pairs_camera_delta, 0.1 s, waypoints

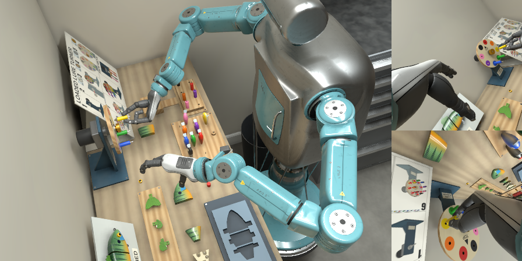R -245 -48 1355, -95 28 -12, 26 96 12, 1, tips 15 36 125, 16 59 125, 6 45 63. L -90 128 1084, -44 48 76, 87 44 23, 96, tips 15 12 123, 21 -106 124, 4 -106 125. Base. Camera 1182, -8 -62 -78

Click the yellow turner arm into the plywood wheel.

R: position x=-1 y=+0 z=-1 rotation rx=+0.0 ry=-0.2 rz=-0.2 grip=-1 thumb thumb_x=+2 thumb_y=+15 thumb_z=-5 index index_x=+3 index_y=-13 index_z=-5 middle middle_x=+0 middle_y=+0 middle_z=+0 | L: rotation rx=-0.1 ry=+0.2 rz=-0.1 | base forward=+0 left=+0 turn_left=+0.0
